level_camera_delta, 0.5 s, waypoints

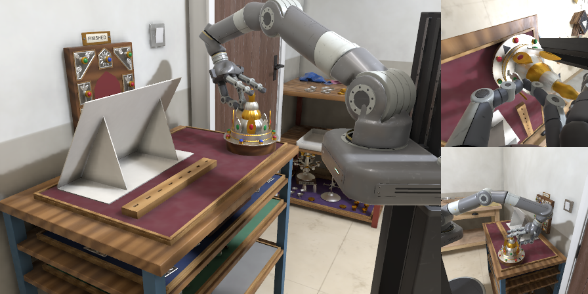R 58 337 1390, 32 87 -37, 57 -49 -66, 0, tips 0 5 169, 30 126 155, 0 23 180, -30 127 155. Base. Camera 486, 0 34 94, 100 0 0

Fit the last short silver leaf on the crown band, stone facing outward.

R500507500500499499500t500504498i500499500m500482493r500500500 B500500500
